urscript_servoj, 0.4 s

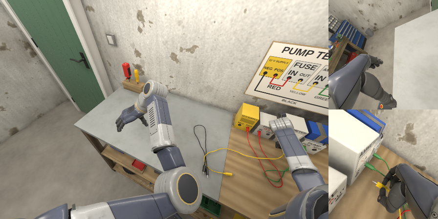R joints 74 51 -69 60 6 -85 105, 399 -653 43, 12 -11 -99, -48 -88 4, 1, tips 18 36 106, 19 57 108, 7 45 63, -10 43 56, -22 42 51. L joints -62 68 68 76 81 97 -104, 499 113 196, 1 -1 -100, -3 -100 1, 96, tips 15 12 123, 21 -106 124, 4 -106 125, -13 -107 122, -28 -104 102. Torso joints 674. Base. Camera 114 -8 686, 70 -4 -72, -6 -100 0
servoj([1.2889, 0.8864, -1.1965, 1.0527, 0.1022, -1.4906, 1.8328]) # right
rq_move(253) # right
set_thumb([0.018, 0.036, 0.106]) # right
set_index([0.019, 0.057, 0.108]) # right
set_middle([0.007, 0.045, 0.063]) # right
set_ring([-0.010, 0.043, 0.056]) # right
set_little([-0.022, 0.042, 0.051]) # right
servoj([-1.0887, 1.1801, 1.1876, 1.3230, 1.4208, 1.6868, -1.8125]) # left
rq_move(0) # left
set_thumb([0.015, 0.012, 0.123]) # left
set_index([0.021, -0.106, 0.124]) # left
set_middle([0.004, -0.106, 0.125]) # left
set_ring([-0.013, -0.107, 0.122]) # left
set_little([-0.028, -0.104, 0.102]) # left
set_torso([0.674])
set_base([0.000, 0.000, 0.0000])

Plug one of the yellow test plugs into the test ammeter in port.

servoj([1.1746, 0.9352, -1.1546, 0.8605, 0.1213, -1.3642, 1.8366]) # right
rq_move(255) # right
set_thumb([0.021, 0.057, 0.090]) # right
set_index([0.023, 0.036, 0.093]) # right
set_ring([-0.011, 0.043, 0.056]) # right
servoj([-1.0894, 1.1799, 1.1877, 1.3247, 1.4208, 1.6868, -1.8132]) # left
set_base([0.000, 0.000, 0.0001])
